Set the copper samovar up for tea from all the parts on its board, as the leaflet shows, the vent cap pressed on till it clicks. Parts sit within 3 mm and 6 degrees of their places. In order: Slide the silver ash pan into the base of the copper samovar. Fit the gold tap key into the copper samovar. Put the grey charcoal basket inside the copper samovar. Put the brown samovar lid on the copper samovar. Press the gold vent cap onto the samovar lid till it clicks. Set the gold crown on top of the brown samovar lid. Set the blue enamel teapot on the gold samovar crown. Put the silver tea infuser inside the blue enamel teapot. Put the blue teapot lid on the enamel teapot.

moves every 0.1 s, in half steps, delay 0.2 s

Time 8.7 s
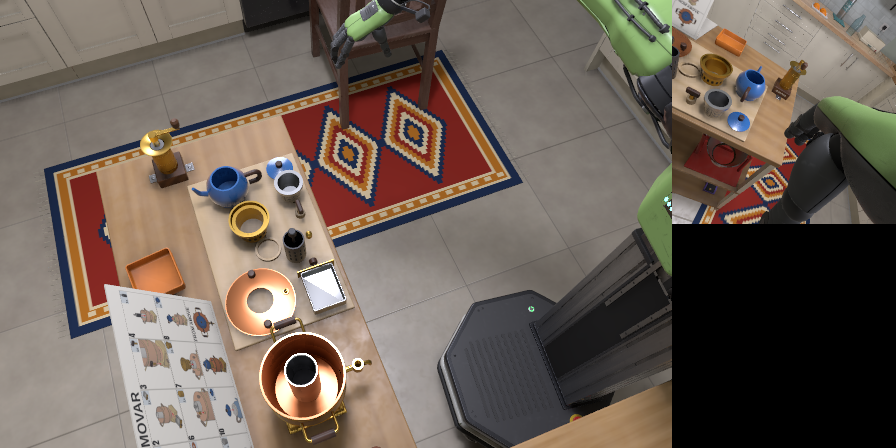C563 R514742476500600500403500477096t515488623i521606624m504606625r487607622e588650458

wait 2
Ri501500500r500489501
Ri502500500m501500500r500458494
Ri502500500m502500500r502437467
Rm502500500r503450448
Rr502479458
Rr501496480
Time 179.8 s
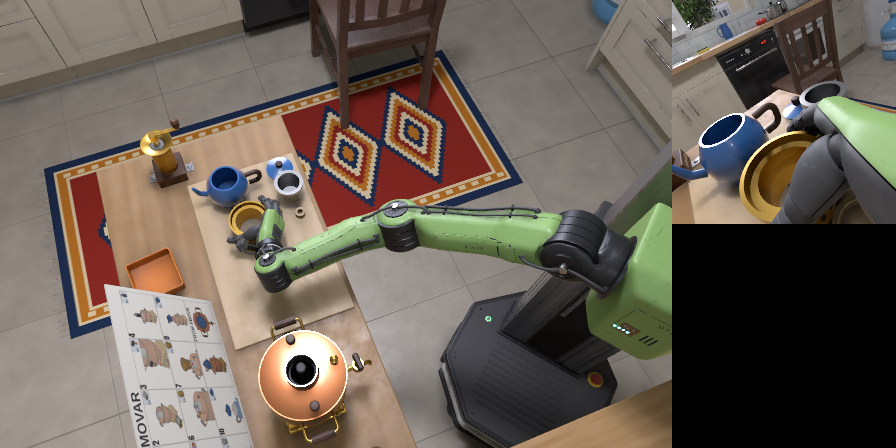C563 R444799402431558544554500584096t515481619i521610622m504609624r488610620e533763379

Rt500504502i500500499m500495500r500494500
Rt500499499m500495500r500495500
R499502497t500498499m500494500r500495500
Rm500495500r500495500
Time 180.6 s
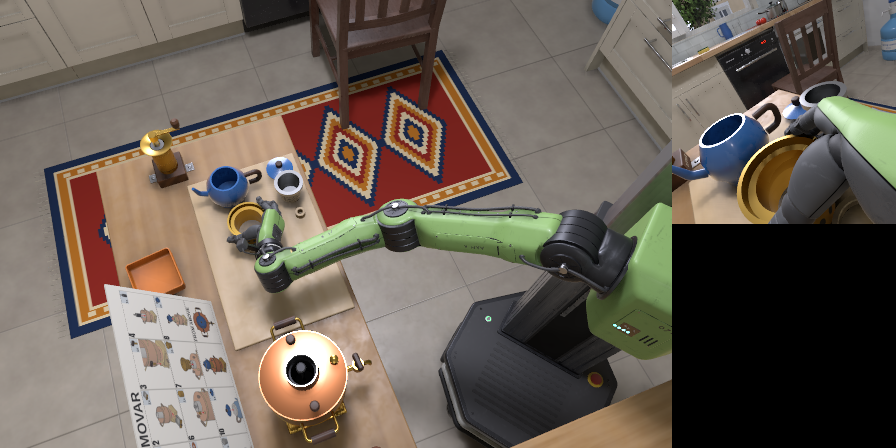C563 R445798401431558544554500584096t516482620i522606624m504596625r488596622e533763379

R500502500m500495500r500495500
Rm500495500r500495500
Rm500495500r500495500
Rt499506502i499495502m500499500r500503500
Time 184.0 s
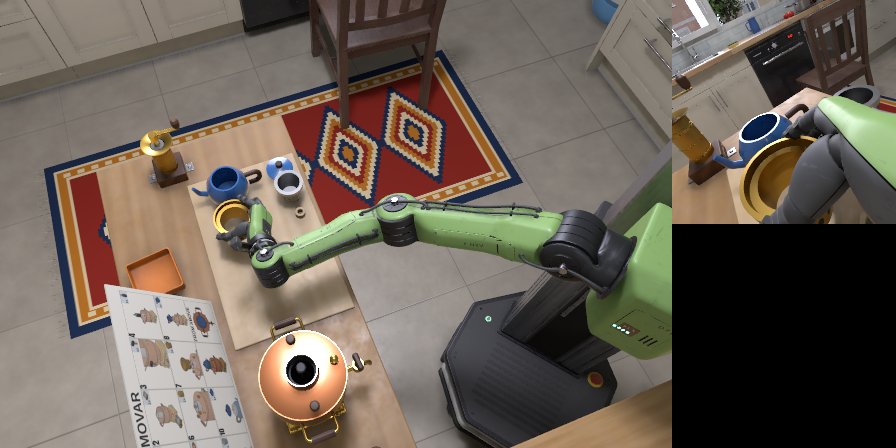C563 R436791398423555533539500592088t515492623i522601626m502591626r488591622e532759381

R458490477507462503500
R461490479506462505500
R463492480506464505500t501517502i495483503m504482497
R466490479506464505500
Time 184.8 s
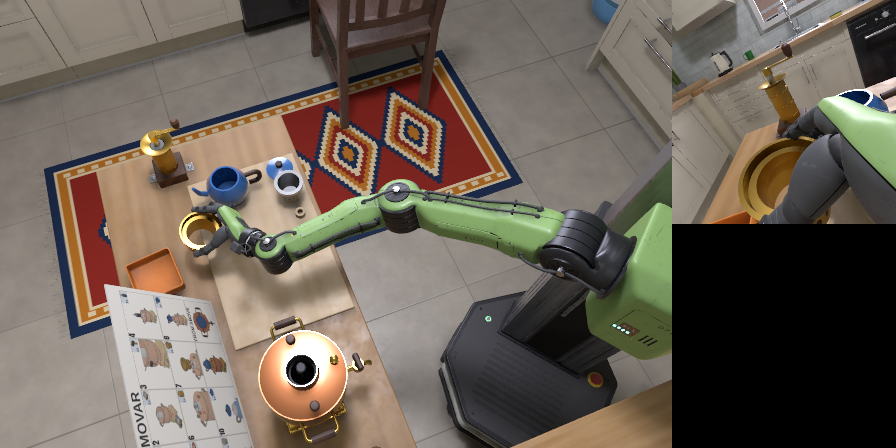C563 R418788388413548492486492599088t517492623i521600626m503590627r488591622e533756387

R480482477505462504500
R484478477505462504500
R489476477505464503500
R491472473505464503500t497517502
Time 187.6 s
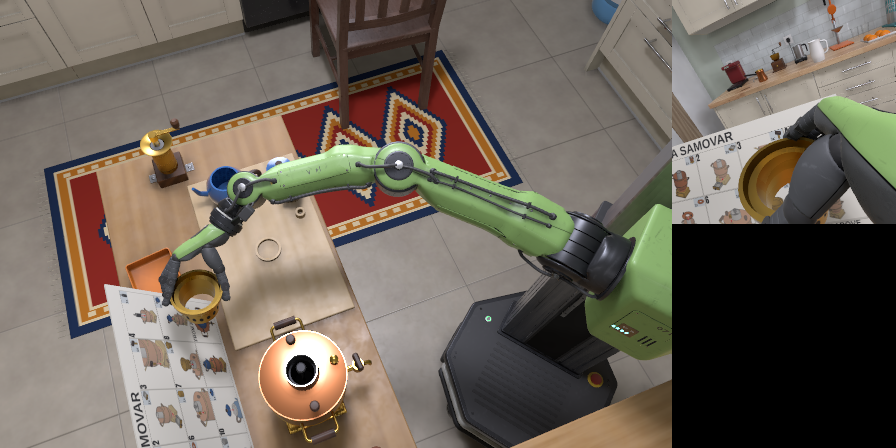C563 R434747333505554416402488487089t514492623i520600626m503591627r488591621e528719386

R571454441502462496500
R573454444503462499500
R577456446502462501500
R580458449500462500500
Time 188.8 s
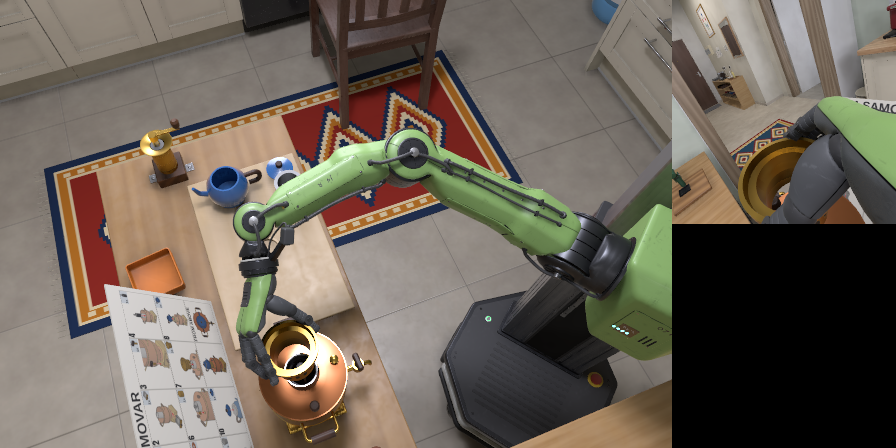C563 R482729303562557446441489420089t514492623i520600626m503591627r488591621e530704382

R502508501
hold
hold
hold
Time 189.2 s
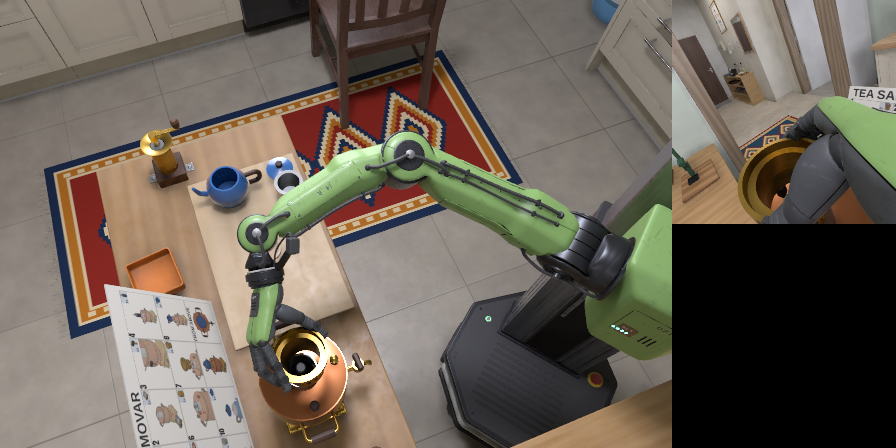C563 R485735303564557448444488418089t515491623i520600626m504591627r488591621e529707383

hold
R500500500502498505500
R501502498504496511500
R502502496505494513500
R502502496505494513500
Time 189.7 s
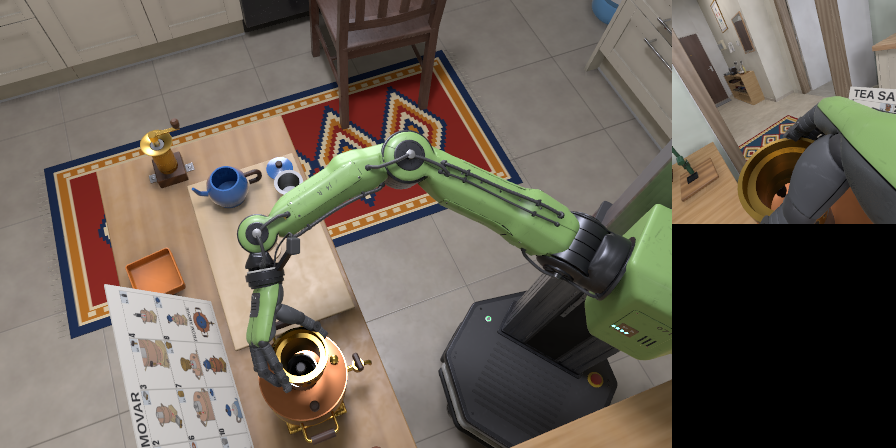C563 R485735302563559449445488417089t515491623i520600626m504591627r488591621e529707383

R502502496504494511500
R502502496503496508500
R499504497502498505500
R499506497
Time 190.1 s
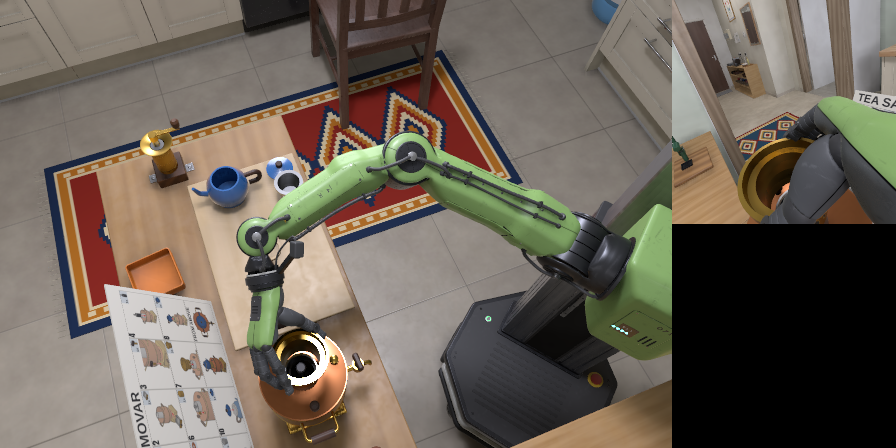C563 R485736302560565454450486415089t515491623i520600626m504591627r488591621e529704381

R499508497500502500500
R501508498501502498500
R500506496505502498500
R499504493510502498500
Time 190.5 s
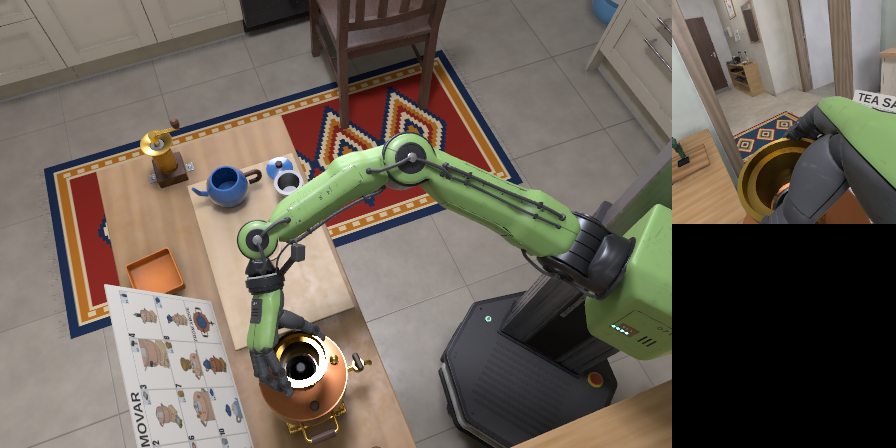C563 R484737301559566454450486415089t515491623i520600626m504591627r488591621e529704381

R499504493512502497500
R500504496512502497500
R499502497
hold
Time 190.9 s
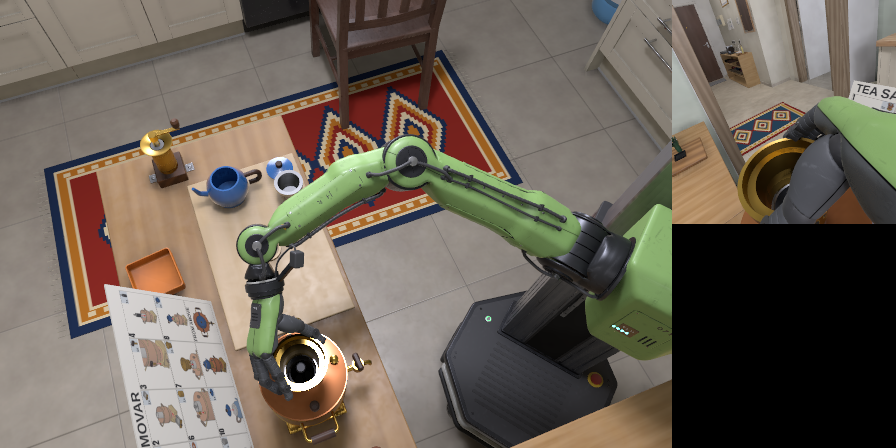C563 R484739300560568458448493415089t515491623i520600626m504591627r488591621e529702378

hold
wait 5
R503506499t498516502i497482503
R503516499502498501500
R500522500
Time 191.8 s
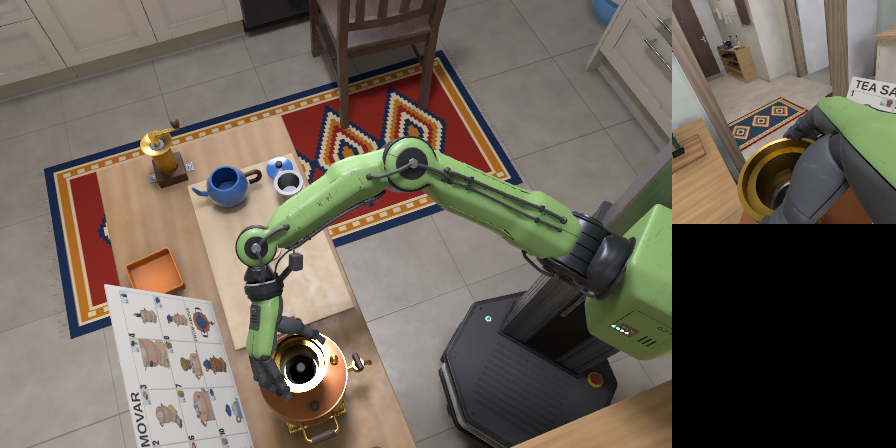C563 R484739300560569459448494415089t515491623i520600626m504591627r488591621e529701377

R500520500
R500516500500500500500
R500512500
R500506500
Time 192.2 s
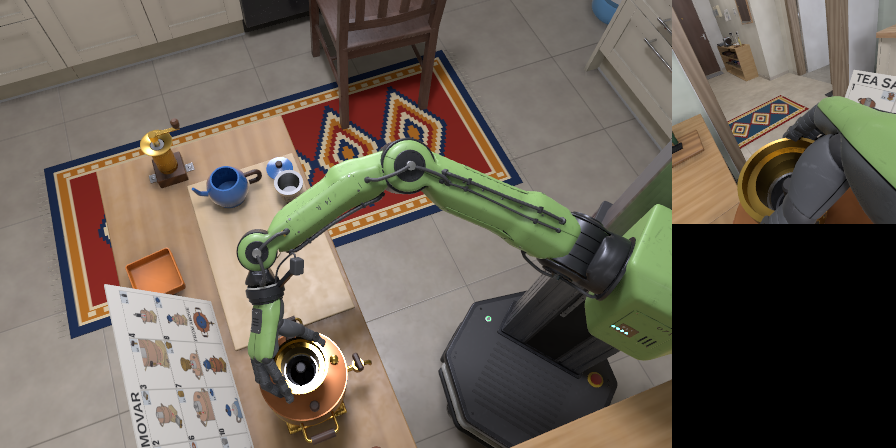C563 R484744300560569460448495414089t515491623i521600626m504590627r488591621e528702377

R500502500500500500500
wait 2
R501500498t499508501i498491502m502491499
Rt499500500i499500500m499500500
Rt500498500i500501500m500501500r500502500
Rt500497500i500502499m500502500r500503500
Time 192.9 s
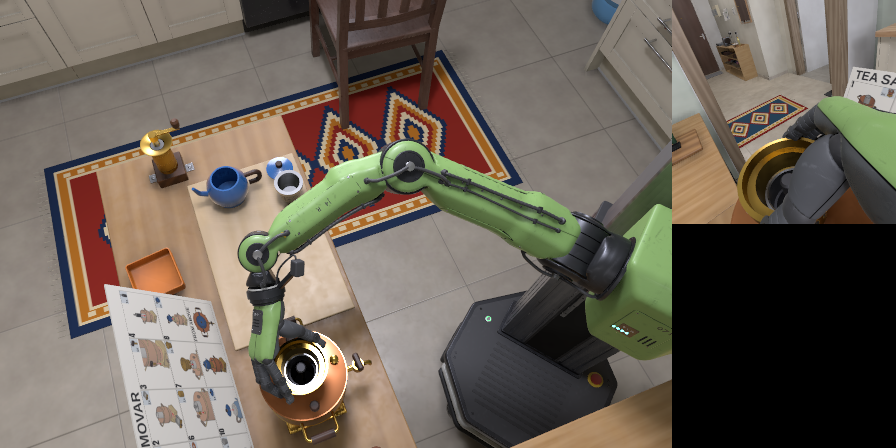C563 R484745300560569460448495415089t516491623i521600626m504591627r488591621e528703377

R500500500t500497500i500503499m501503500r500505500
Rt500496499i499509496m501512500r500512500
Rt500490494i499519488m501523493r500520495
Rt501487492i500523483m500517494r500519494
Rt499492494i500509492m500512493
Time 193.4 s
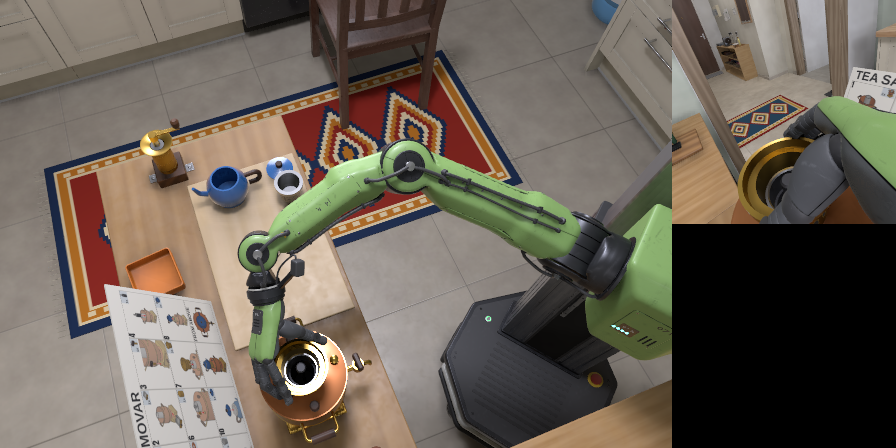C563 R484745300560569460448495415096t515484622i521605625m504597627r488598622e528703377

Rt499499499i501502499r500506497
R499494502t500503501i500495505
R494486504500502500500i500495504
R490478506t500501501i500496503
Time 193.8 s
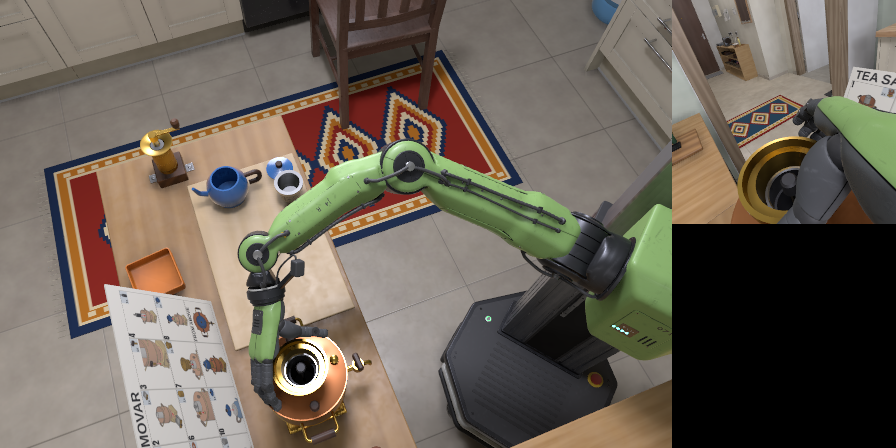C563 R484745300560569460448495415096t515474615i521622613m504617619r488617616e528703377

R489470508500502500500
R487468509500504500500
R487470509
R492480507499502502500
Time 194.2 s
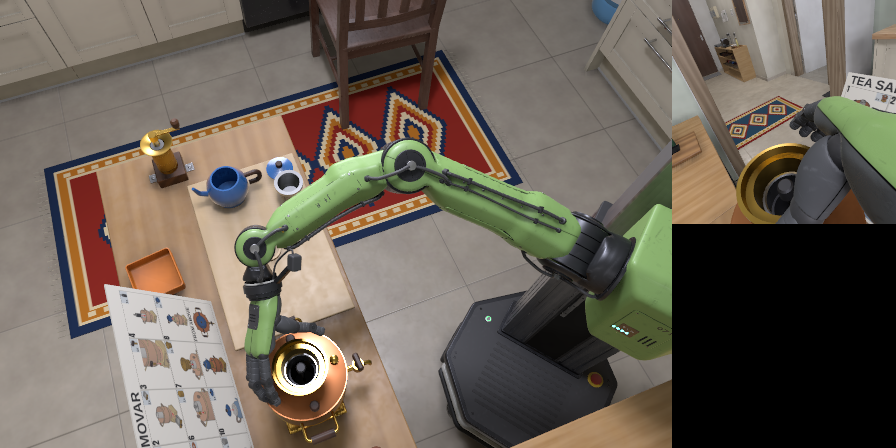C563 R482741302559569459447495415096t515477617i521617617m504618619r488618615e528702377

R496490503
hold
hold
R493498501497504501500t500497498i500504497m500504497r500504497
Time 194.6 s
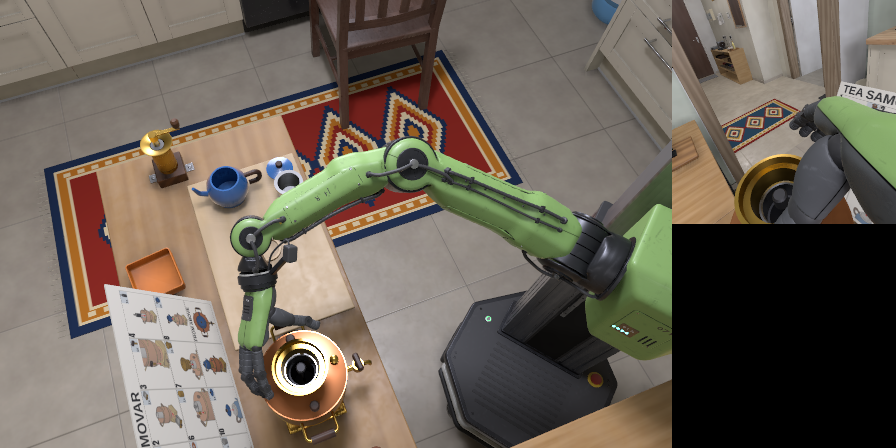C563 R480737303558570457446494416096t515477617i521617618m504618619r488618615e529701377

R483496503491508505500t498496497
R472494509485512508500
R461492512481516511500t501498498
R454490513479522512500
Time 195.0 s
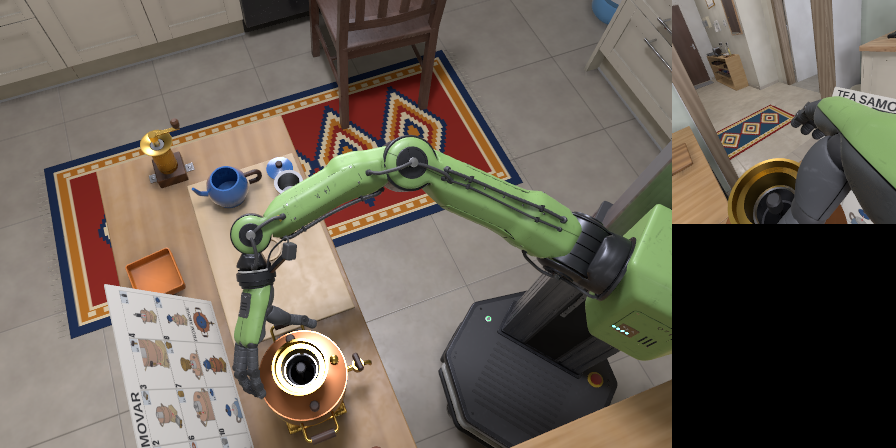C563 R478736303554569452443489419096t514474615i521620615m504621616r488622612e529702378

R449490513476524513500
R448492515476524513500
R448492515477526511500
R448494515477526511500
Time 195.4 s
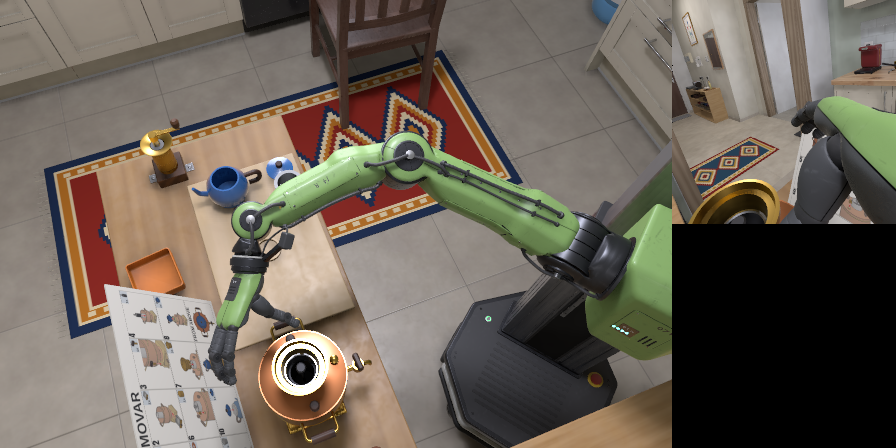C563 R468734305540564435433472432096t515473614i521621615m504622616r488622612e529708383

R448496515477528511500
R448498515478528509500
R448498515478528509500
R449498513479530508500
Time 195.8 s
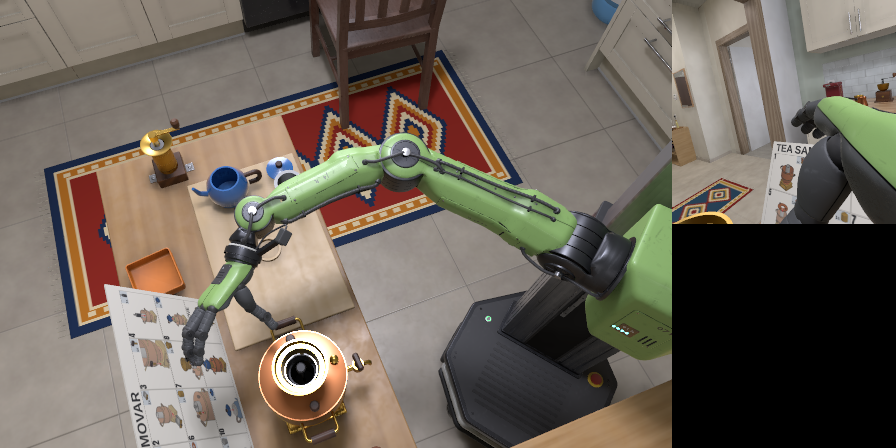C563 R456733308521554419424456451096t515473614i521621615m504622616r488622612e529717388

R449500513480530506500
R451502514480530506500
R452504512482532505500
R453506511483532503500
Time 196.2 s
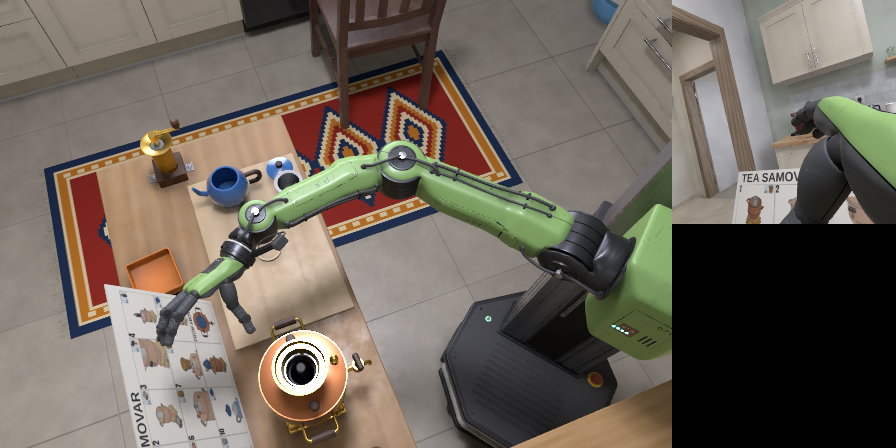C563 R444732311500542409419447476096t515473614i521621615m504622616r488622612e529726390

R455506511482532500500
R455508510483532498500
R455510510486534498500
R458510509487534496500
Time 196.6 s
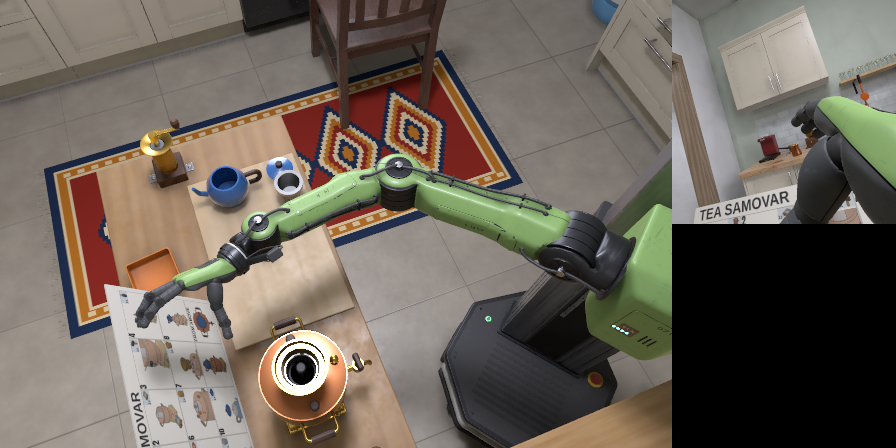C563 R434733314478530407417444502096t515473614i521621615m504622616r488622612e529737389

R462510506486534493500
R464512505486534491500
R465514503487534489500
R468516502490534489500
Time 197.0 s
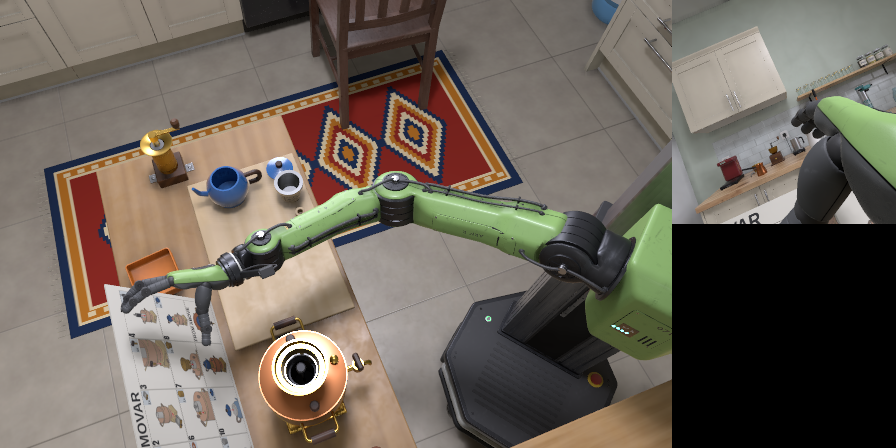C563 R424735316457522413418449527096t515473614i521621615m504622616r488622612e529746385

R473516500492532485500
R476516500491532482500
R479516499492530480500
R484516497494526480500
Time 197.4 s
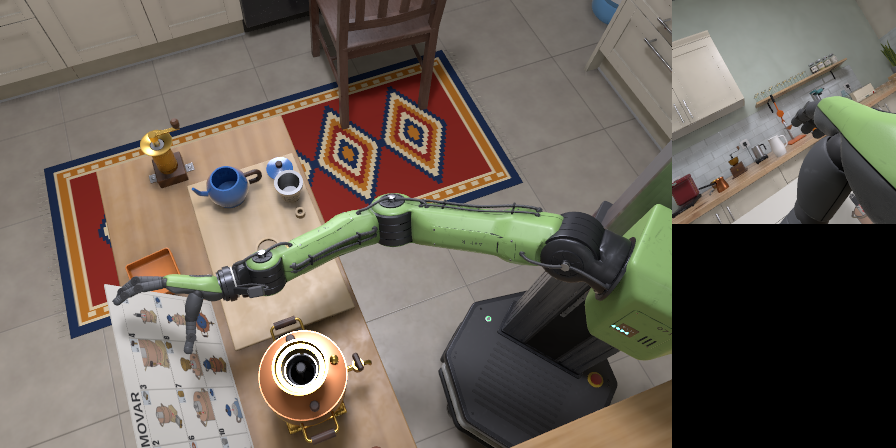C563 R417738317439521424423460550096t515473614i521621615m504622616r488622612e528754378

R488514497496524480500
R493510497497518483500
R497508496497512488500
R499504497499506493500
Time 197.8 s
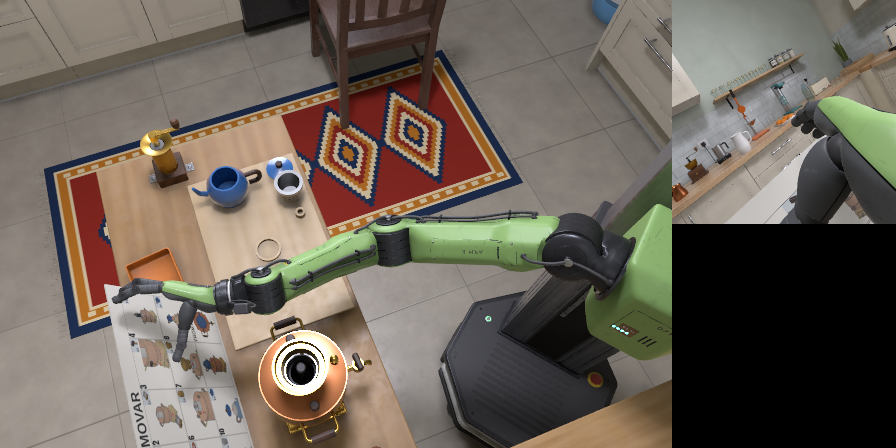C563 R414742317430528434429473565096t515473614i521621615m504622616r488622612e527758368

hold
hold
hold
hold
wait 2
